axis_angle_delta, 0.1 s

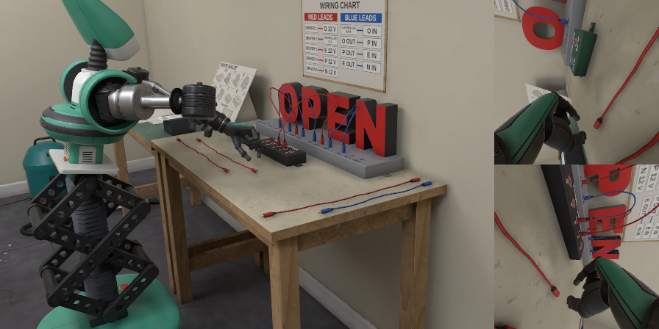R 496 -288 55, 3 -69 -72, 100 -2 7, 12, tips 15 28 124, 15 66 125, 7 44 74, -10 41 66, -21 39 59. L 490 197 54, 3 68 -73, -100 0 -4, 12, tips 15 -28 124, 15 -66 125, 6 -44 74, -10 -40 66, -21 -39 60. Base. Camera -259 -1800 578, 41 86 -31, 89 -45 -6

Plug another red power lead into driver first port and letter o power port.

right position: -0.3 -0.5 -1.0; rotation: -0.56 0.54 0.62 2.3; gripper: 1.2; thumb: 0.0 0.0 0.0; index: 0.0 -0.1 0.1; middle: -0.1 0.0 0.0; little: 0.0 0.0 0.0
left position: -0.1 0.0 -1.2; rotation: 0.98 0.20 0.05 1.7; gripper: 1.2; thumb: 0.0 0.0 0.0; index: 0.0 0.0 0.0; middle: 0.0 0.0 -0.1; ring: 0.0 0.0 0.0; little: 0.0 0.0 0.0
base: 0.0 0.0 0.0
